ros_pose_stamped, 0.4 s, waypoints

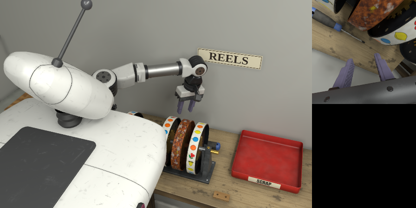R 759 -94 187, -4 21 -98, -70 70 18, 44. Base. Camera -238 -374 1009, 74 30 -60, 34 -94 -6
pose: {position: {x: 0.7586, y: -0.0940, z: 0.1868}, orientation: {x: -0.375, y: 0.921, z: 0.104, w: 0.022}}
gripper: {position: 0.0439}
base: {forward: 0.0000, left: 0.0000, turn_left: 0.000}

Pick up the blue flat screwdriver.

pose: {position: {x: 0.7661, y: -0.1940, z: 0.1405}, orientation: {x: -0.560, y: 0.817, z: 0.127, w: 0.045}}
base: {forward: -0.0001, left: 0.0001, turn_left: 0.000}
